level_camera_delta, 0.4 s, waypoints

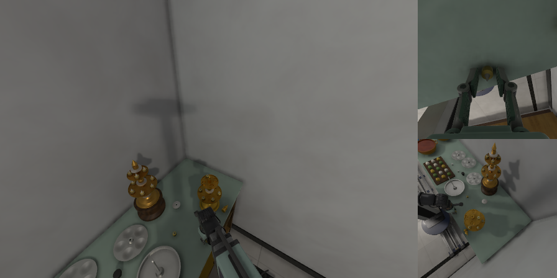R -13 883 334, 0 100 0, 78 0 62, 30. Base. Camera 909, 0 56 83, 100 0 0

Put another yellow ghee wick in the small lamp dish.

R500500500500500500488
